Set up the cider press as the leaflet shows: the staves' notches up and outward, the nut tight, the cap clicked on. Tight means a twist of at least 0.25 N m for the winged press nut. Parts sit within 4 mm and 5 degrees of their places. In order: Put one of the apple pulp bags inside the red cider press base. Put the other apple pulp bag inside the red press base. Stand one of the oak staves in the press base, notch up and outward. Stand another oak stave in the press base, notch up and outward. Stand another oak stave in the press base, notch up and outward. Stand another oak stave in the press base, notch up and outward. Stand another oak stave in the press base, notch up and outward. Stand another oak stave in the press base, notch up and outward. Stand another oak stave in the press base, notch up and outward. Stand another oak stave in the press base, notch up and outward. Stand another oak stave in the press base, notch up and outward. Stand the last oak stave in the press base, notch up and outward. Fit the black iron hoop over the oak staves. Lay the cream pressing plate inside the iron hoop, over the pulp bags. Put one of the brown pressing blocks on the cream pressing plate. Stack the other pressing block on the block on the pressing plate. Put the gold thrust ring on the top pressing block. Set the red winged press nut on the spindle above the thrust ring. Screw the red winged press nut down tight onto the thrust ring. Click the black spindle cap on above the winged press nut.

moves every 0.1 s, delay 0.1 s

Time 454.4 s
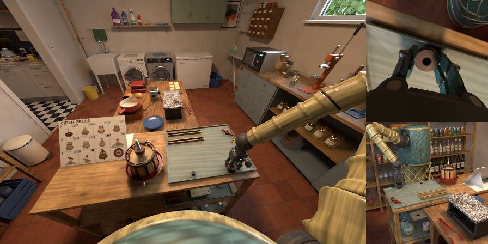C540 R578674351500600500401500485050e637516320 E492540

R498474499e501484484
R493468499e501481482
R478469501e489482494
R462475503e477483509
R449475505e468483517
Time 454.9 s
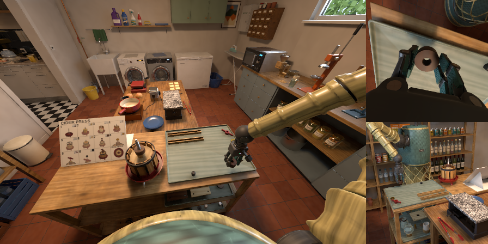C540 R569659351500600500401500485050e633506316 E492540

R442472505e464482518
R440471503e462483517
R439472503e461484515
R439472504e462485513
R439471505e462486512
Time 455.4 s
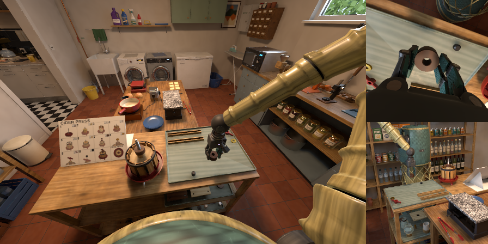C540 R537644353501600500401501485050e610496325 E492540

R440471505e463487511
R439471504e462489509
R439471504e462490508
R439471504e463492507
R439471505e462493507
